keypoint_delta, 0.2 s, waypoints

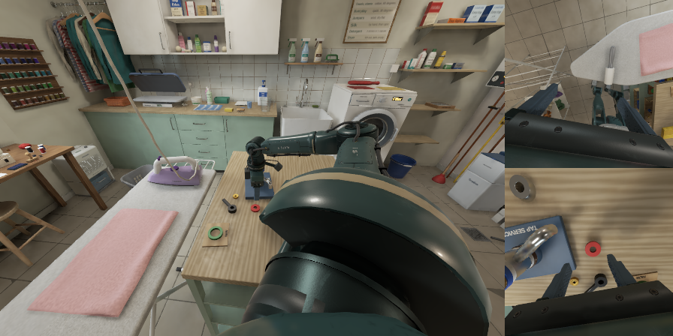R 15 471 539, 0 100 1, 7 0 -100, 66. L -515 138 -149, 0 100 0, 53 0 85, 110. Base. Head -58 33. Camera 566, 0 55 84, 100 0 0

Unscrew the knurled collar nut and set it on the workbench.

R502453521514501498487499498 L500500500 B500500500
